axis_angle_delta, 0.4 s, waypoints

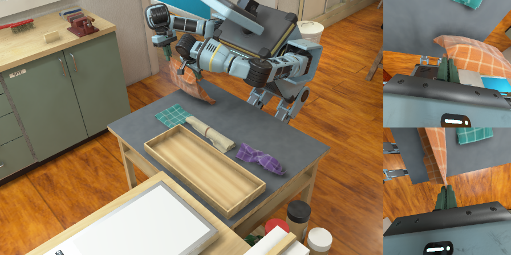R 464 -222 1041, 0 21 -98, 100 0 0, 2. L 459 -15 1024, -39 -15 -91, 5 -99 14, 3. Base. Camera 1408 1125 1890, -48 -62 -62, -76 65 -6

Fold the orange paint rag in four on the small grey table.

right position: 3.3 -0.1 -2.5; rotation: -0.53 -0.85 -0.01 2.2; gripper: 0.5
left position: 3.2 0.0 -2.4; rotation: 0.15 -0.99 -0.06 3.6; gripper: 0.5
